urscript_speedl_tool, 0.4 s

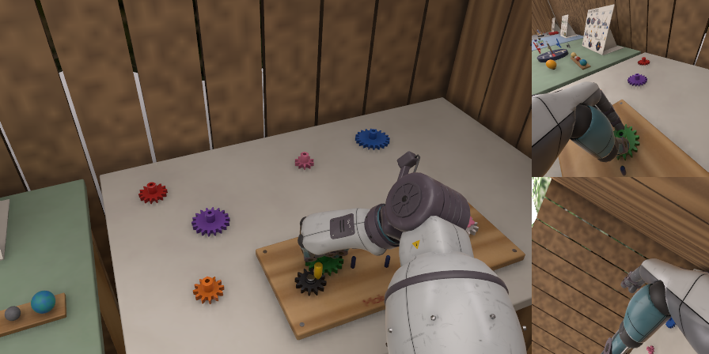R 467 319 706, -99 -10 13, 14 -6 99, 119, tips 21 -14 152, 30 130 154, 6 130 155. L 90 616 568, 1 92 40, 100 0 0, 4, tips 22 -41 153, 24 -75 155, 9 -56 78. Camera 667, -2 62 79, 100 2 0

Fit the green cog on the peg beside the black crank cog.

speedl(in_tool([0.000, 0.000, 0.000, 0.00, 0.00, 0.00]), a=5) # right
rq_move(0) # right
set_thumb([0.000, 0.000, 0.000]) # right
set_index([0.000, 0.000, 0.000]) # right
set_middle([0.000, 0.000, 0.000]) # right
speedl(in_tool([0.000, 0.000, -0.001, 0.00, 0.00, 0.00]), a=5) # left
rq_move(243) # left
set_thumb([-0.002, 0.015, 0.003]) # left
set_index([-0.003, -0.015, 0.003]) # left
set_middle([0.000, 0.000, 0.000]) # left
